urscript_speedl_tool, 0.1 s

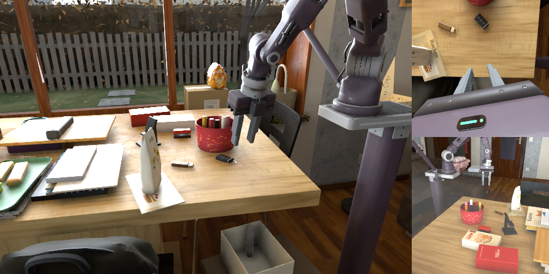R 101 291 713, -10 96 25, 93 0 38, 38. Camera 1211, 0 37 93, 100 1 0

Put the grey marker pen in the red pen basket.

speedl(in_tool([-0.217, 0.000, 0.091, -0.13, 0.31, 0.33]), a=5)
rq_move(168)
